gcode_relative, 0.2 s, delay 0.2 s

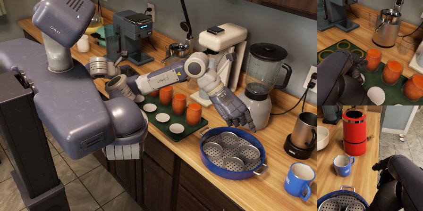R 468 -308 274, 49 -9 -87, -19 -98 -1, 72, tips 15 -12 123, 16 105 124, 6 44 75, -10 40 67, -21 39 59. L 423 190 186, 56 -39 -73, -57 -82 -1, 72, tips 15 12 123, 16 -105 124, 6 -44 75, -10 -40 66, -21 -39 60. Base. Camera -192 -668 841, 52 61 -60, 77 -64 2

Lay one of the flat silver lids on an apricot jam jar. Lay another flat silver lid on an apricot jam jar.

T1 G91 G1 X9.6 Y61.9 Z-20.4 A-0.5 B-2.6 C7.9 S71.5
